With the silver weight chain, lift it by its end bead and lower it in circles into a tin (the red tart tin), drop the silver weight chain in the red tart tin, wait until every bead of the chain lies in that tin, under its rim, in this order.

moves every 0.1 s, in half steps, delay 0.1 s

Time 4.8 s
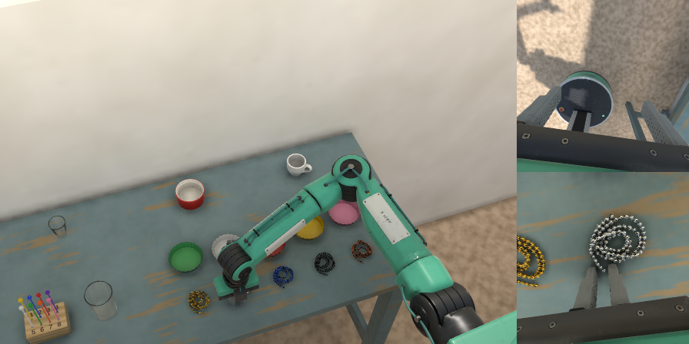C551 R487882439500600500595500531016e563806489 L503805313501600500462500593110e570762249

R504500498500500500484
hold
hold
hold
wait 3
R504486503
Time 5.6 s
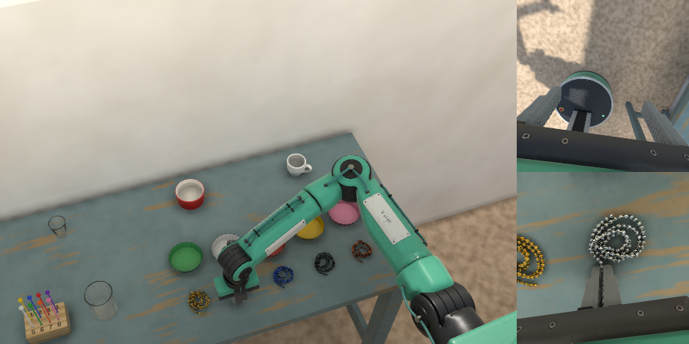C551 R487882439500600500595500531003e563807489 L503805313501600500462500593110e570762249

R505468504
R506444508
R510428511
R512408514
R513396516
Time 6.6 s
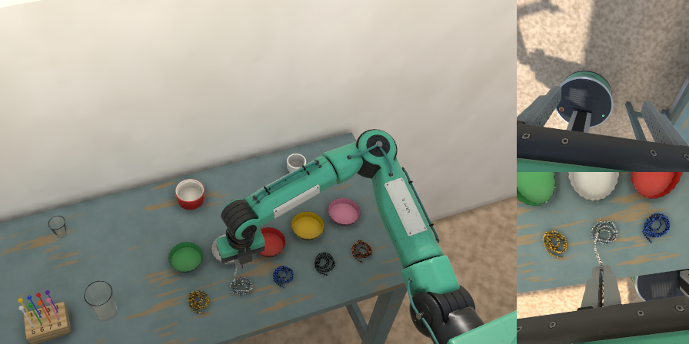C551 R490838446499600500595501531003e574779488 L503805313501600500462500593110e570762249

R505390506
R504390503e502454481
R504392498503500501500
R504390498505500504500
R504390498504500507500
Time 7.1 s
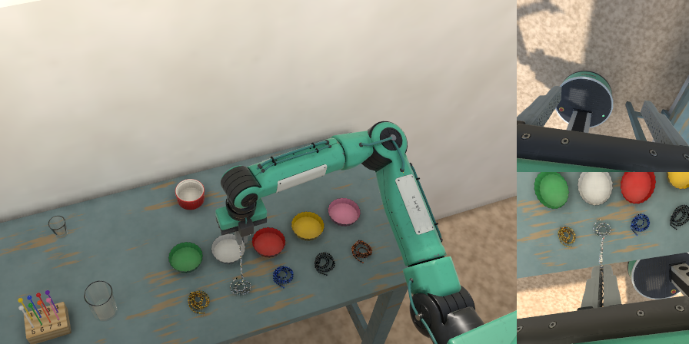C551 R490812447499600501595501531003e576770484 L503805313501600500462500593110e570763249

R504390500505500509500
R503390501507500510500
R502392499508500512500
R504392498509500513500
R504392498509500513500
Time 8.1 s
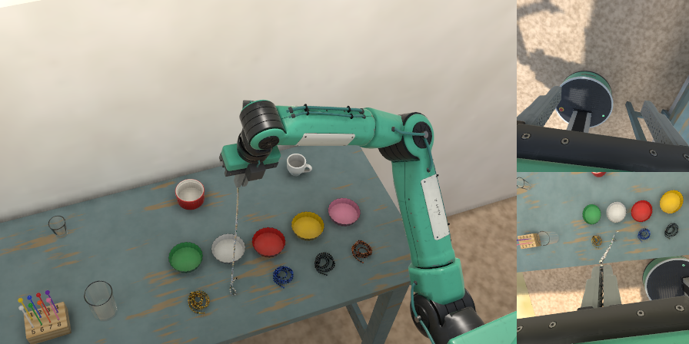C551 R490751447478596515593516533003e582740464 L503805313501600500462500593110e570762249

R507390505507500510500
R511394512505500509500
R515412521504500507500
R523438531
R526468538
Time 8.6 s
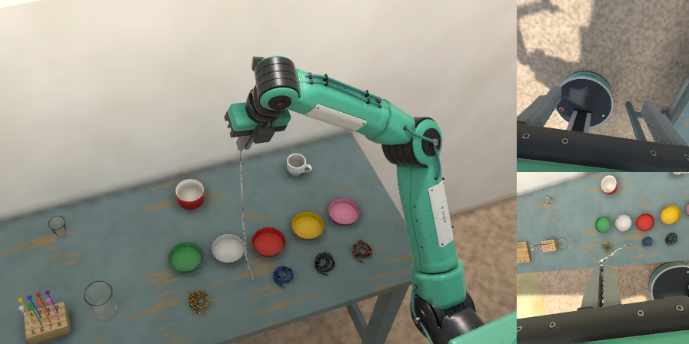C551 R492728450472594518592521533003e581732455 L503805313501600500462500593110e570762249

R529488544501500502500
R532496549
R534498552
R535498552
R535498552
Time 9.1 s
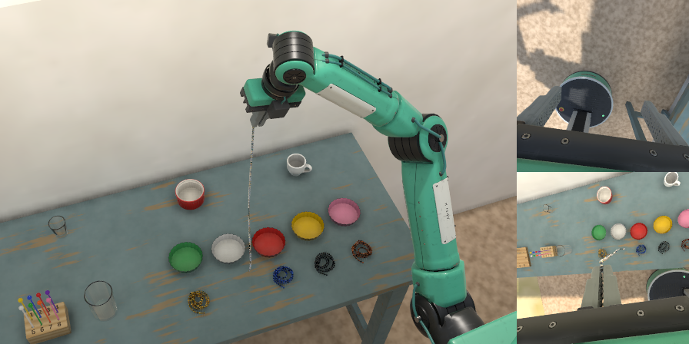C551 R500725463471594518592521534003e586734459 L503805313501600500462500593110e570762249

R534498548e520508517
R531498547
R528496542
R525496536
R522498529
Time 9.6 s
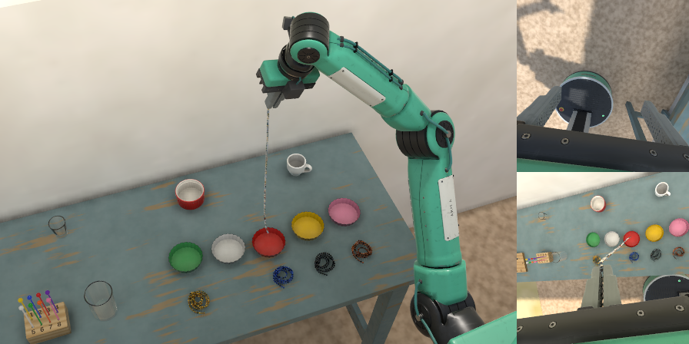C551 R508725477471594518592521534003e592738465 L503805313501600500462500593110e570762249

R520498526
R516496519
R513496511e505498497
R507498505
hold
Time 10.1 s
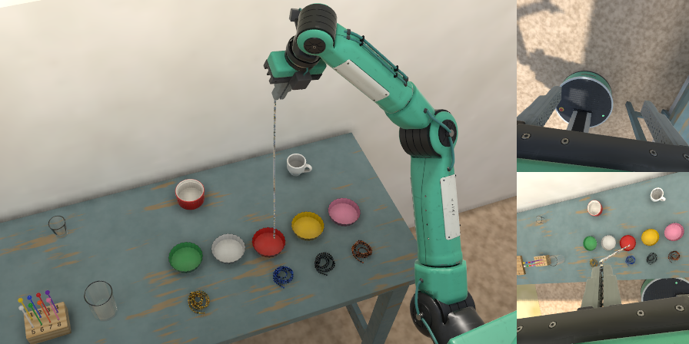C551 R511725482472594519592521533003e593738466 L503805313501600500462500593110e570762249

hold
hold
hold
hold
hold
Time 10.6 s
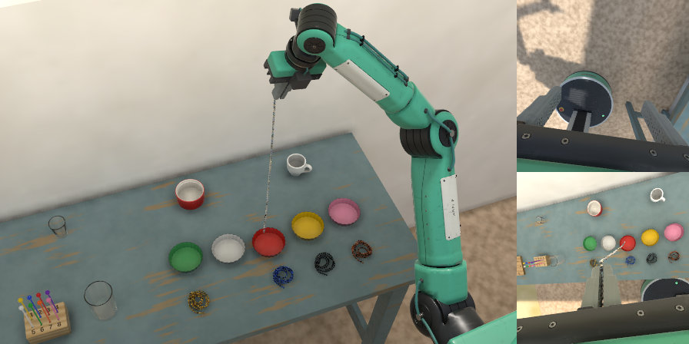C551 R511726482472594519592521533003e594738466 L503805313501600500462500593110e570762249

hold
hold
hold
hold
hold
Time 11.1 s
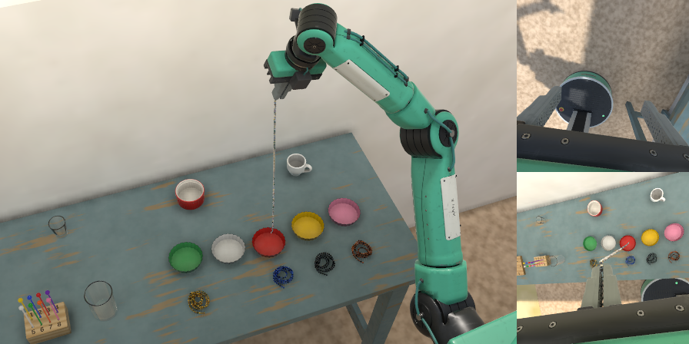C551 R511725482472594519592521533003e594738466 L503805313501600500462500593110e570762249

hold
hold
hold
hold
hold
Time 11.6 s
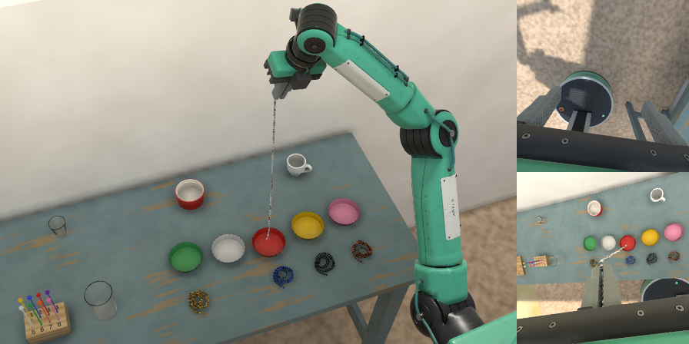C551 R511725482472594519592521533003e594738466 L503805313501600500462500593110e570762249

hold
hold
hold
hold
hold
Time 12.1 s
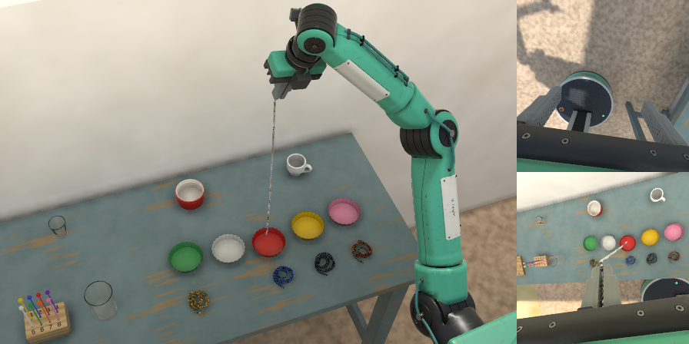C551 R511725482472594519592521533003e594738466 L503805313501600500462500593110e570762249

hold
hold
hold
hold
hold
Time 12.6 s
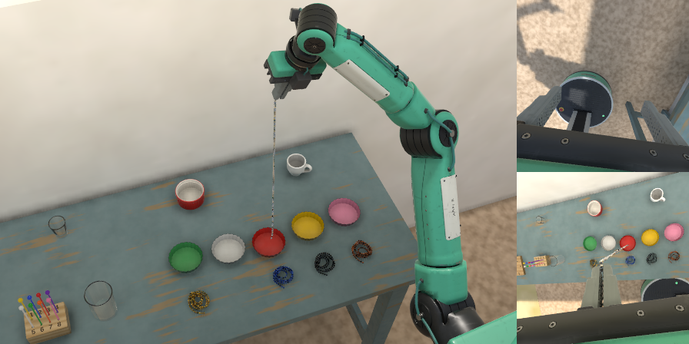C551 R511725482472594519592521533003e594738466 L503805313501600500462500593110e570762249

hold
hold
hold
hold
hold
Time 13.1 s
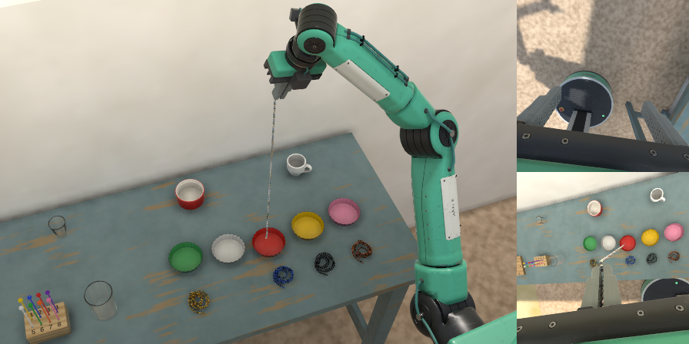C551 R511725482472594519592521533003e594738466 L503805313501600500462500593110e570762249

hold
hold
hold
hold
hold
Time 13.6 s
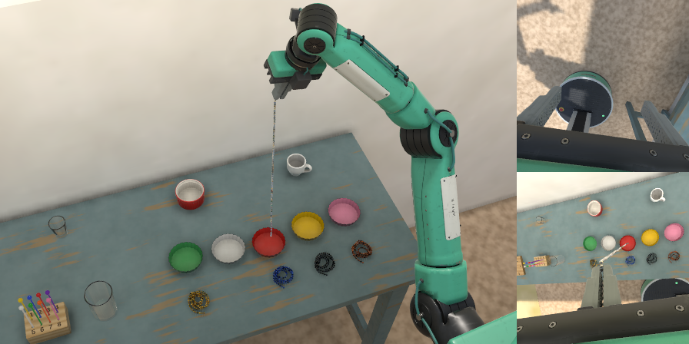C551 R511725482472594519592521533003e594738466 L503805313501600500462500593110e570762249

hold
hold
hold
hold
hold
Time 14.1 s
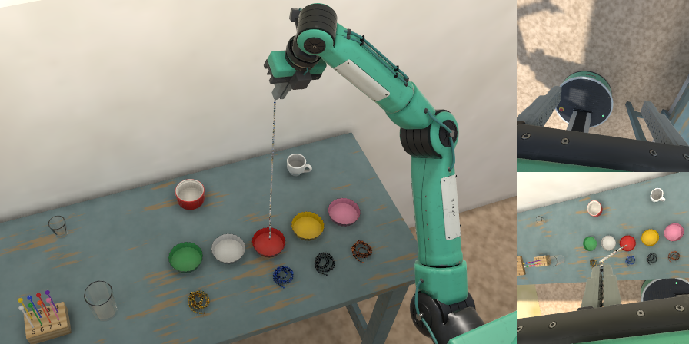C551 R511725482472594519592521533003e594738466 L503805313501600500462500593110e570762249

hold
hold
hold
hold
hold
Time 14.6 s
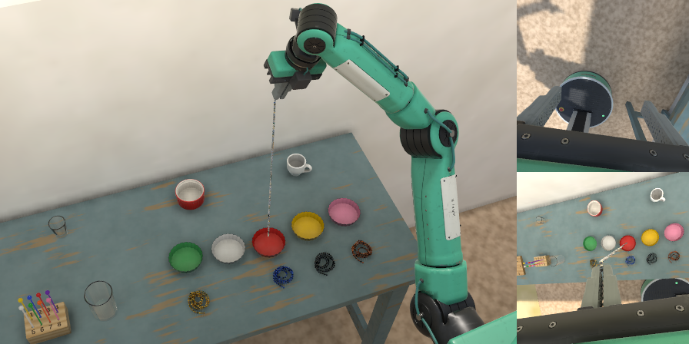C551 R511725482472594519592521533003e594738466 L503805313501600500462500593110e570762249

hold
hold
hold
hold
hold
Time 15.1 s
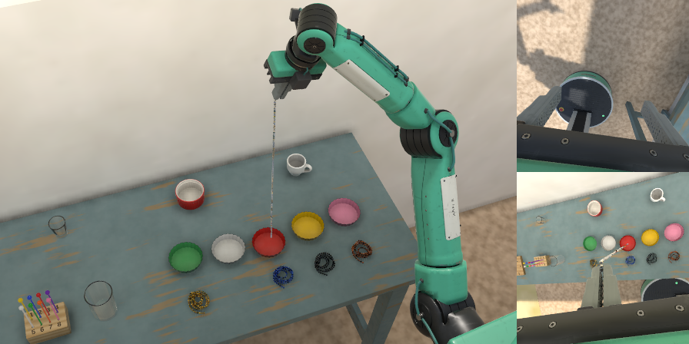C551 R511725482472594519592521533003e594738466 L503805313501600500462500593110e570762249

hold
hold
hold
hold
hold
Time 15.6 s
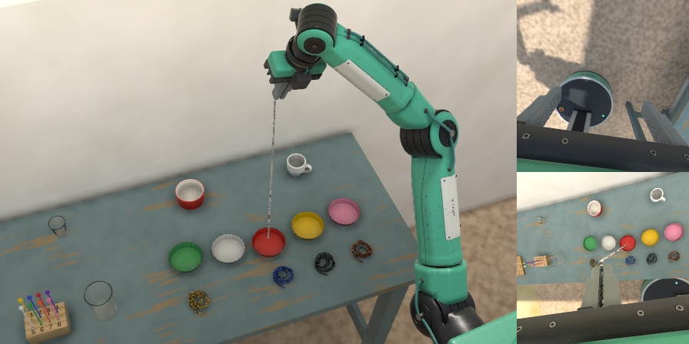C551 R511725482472594519592521533003e594738466 L503805313501600500462500593110e570762249

hold
hold
hold
hold
hold
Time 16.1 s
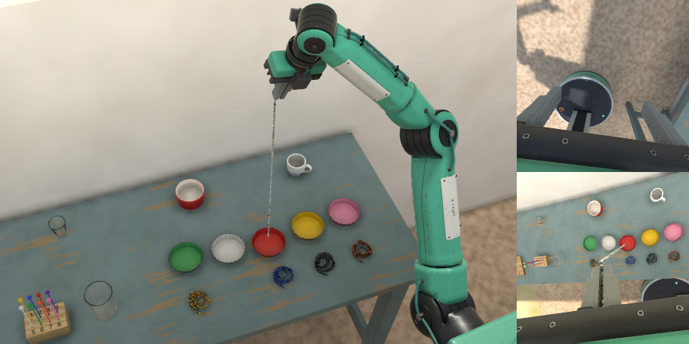C551 R511725482472594519592521533003e594738466 L503805313501600500462500593110e570762249

hold
hold
hold
hold
hold
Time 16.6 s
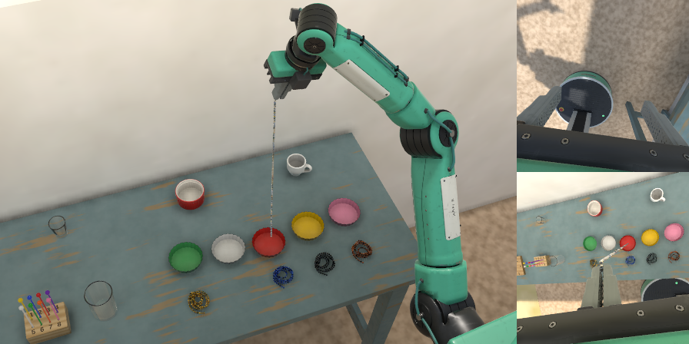C551 R511725482472594519592521533003e594738466 L503805313501600500462500593110e570762249

hold
hold
hold
hold
hold
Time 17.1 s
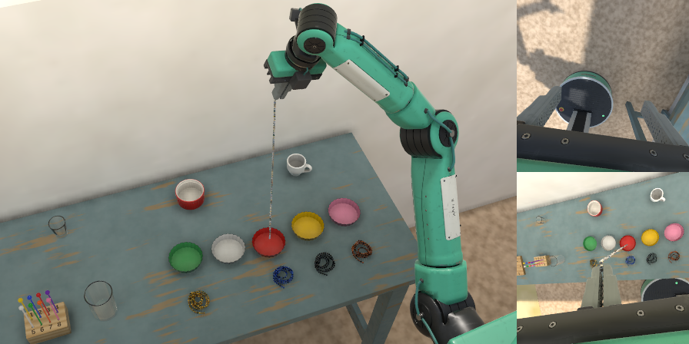C551 R511725482472594519592521533003e594738466 L503805313501600500462500593110e570762249

R504500500
R505514502
R506530504
R503546505
R499556507
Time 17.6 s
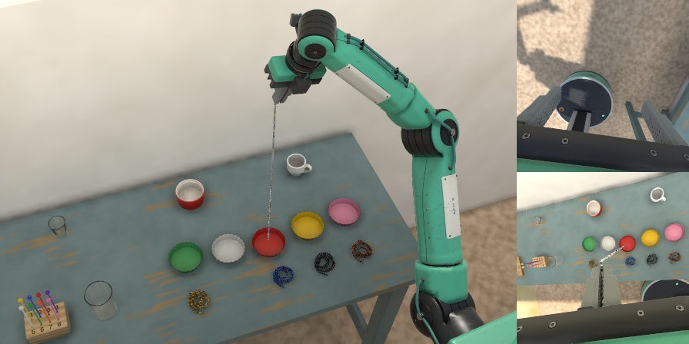C551 R511730483471594519592521534003e595741468 L503805313501600500462500593110e570762249

R495558503498502496500e516520519
R492556497497500495500e512510510
R493550490497500495500e502514513
R494548488495500496500e495520516
R497548486495500494500e502510508
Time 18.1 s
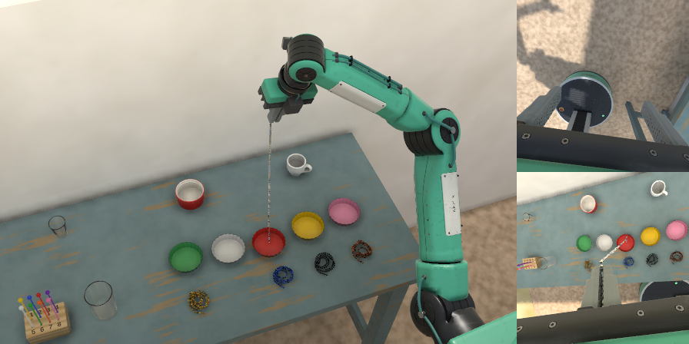C551 R508747482475595517593518533003e599748475 L503805313501600500462500593110e570763249

R506546481494500492500e510500502
R514544479495500491500e512504505
R519544484495500491500e509516513
R521546489494500492500e508522516
R524548494493500490500e514514511
